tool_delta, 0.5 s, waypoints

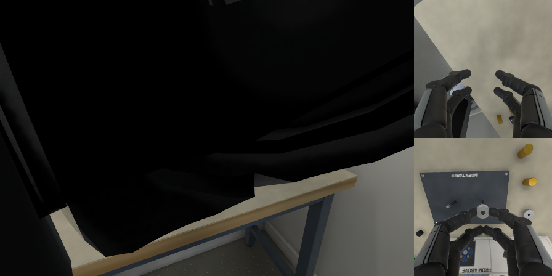R -67 278 539, 0 100 0, -93 0 -36, 18, tips 18 -16 146, 18 17 146, -18 6 143, -18 -6 143. L -355 261 336, 1 100 0, 14 0 99, 43, tips 18 30 146, 18 -30 146, -18 -30 146, -18 30 146. Base. Camera 1183, -1 37 93, 100 3 0

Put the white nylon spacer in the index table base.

R499499518500500500485t500514494i500480492m500492496r500508496 L500500500500500500501i500500501m500500501r500500501
